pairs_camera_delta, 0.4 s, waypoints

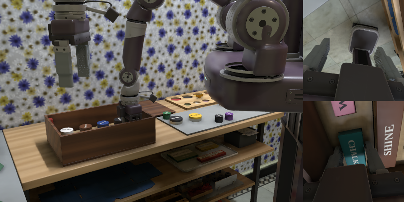R -77 123 1128, 0 96 29, -50 -25 83, 47. L -168 -55 682, 1 96 29, 14 -29 95, 94. Camera 484, -1 -96 -29

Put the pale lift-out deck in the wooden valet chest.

R: position x=+1 y=-27 z=-7 rotation rx=+0.0 ry=+0.3 rz=+0.1 | L: position x=+0 y=+0 z=+0 rotation rx=+0.0 ry=-0.1 rz=+0.0
